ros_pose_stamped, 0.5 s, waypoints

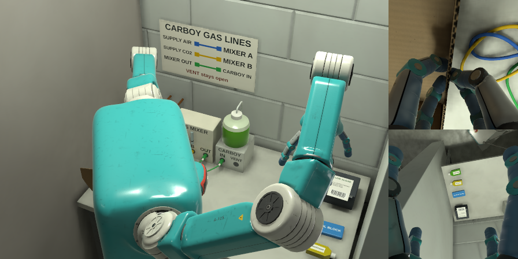R 362 -211 708, 0 0 -100, 0 100 0, 126, tips 0 -73 123, 72 0 123, 0 72 123, -72 0 123. L 4 428 57, -1 0 -100, -21 98 0, 3, tips 0 -1 120, 14 0 123, 0 -17 123, -9 0 121. Base. Camera -12 -948 1426, 12 77 -63, 99 -16 -2
right_pose: {position: {x: 0.3620, y: -0.2111, z: 0.7084}, orientation: {x: 0.000, y: -1.000, z: 0.000, w: 0.001}}
right_gripper: {position: 0.1261}
right_thumb: {thumb_x: 0.0000, thumb_y: -0.0726, thumb_z: 0.1232}
right_index: {index_x: 0.0724, index_y: 0.0000, index_z: 0.1233}
right_middle: {middle_x: 0.0000, middle_y: 0.0724, middle_z: 0.1233}
right_ring: {ring_x: -0.0724, ring_y: 0.0000, ring_z: 0.1233}
left_pose: {position: {x: 0.0040, y: 0.4278, z: 0.0571}, orientation: {x: 0.106, y: -0.994, z: 0.001, w: 0.006}}
left_gripper: {position: 0.0026}
left_thumb: {thumb_x: 0.0000, thumb_y: -0.0015, thumb_z: 0.1199}
left_index: {index_x: 0.0142, index_y: 0.0000, index_z: 0.1226}
left_middle: {middle_x: 0.0000, middle_y: -0.0175, middle_z: 0.1235}
left_ring: {ring_x: -0.0086, ring_y: 0.0000, ring_z: 0.1211}
base: {forward: 0.0000, left: 0.0000, turn_left: 0.000}

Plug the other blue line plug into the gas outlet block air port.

right_pose: {position: {x: 0.3627, y: -0.2105, z: 0.7079}, orientation: {x: 0.000, y: -1.000, z: 0.000, w: 0.000}}
left_pose: {position: {x: 0.0414, y: 0.4151, z: 0.0554}, orientation: {x: 0.244, y: -0.970, z: 0.000, w: 0.003}}
left_gripper: {position: 0.0003}
left_thumb: {thumb_x: 0.0000, thumb_y: -0.0223, thumb_z: 0.1019}
left_index: {index_x: 0.0024, index_y: 0.0000, index_z: 0.1169}
left_middle: {middle_x: 0.0000, middle_y: -0.0016, middle_z: 0.1155}
left_ring: {ring_x: 0.0033, ring_y: 0.0000, ring_z: 0.1139}
base: {forward: 0.0001, left: 0.0000, turn_left: 0.001}
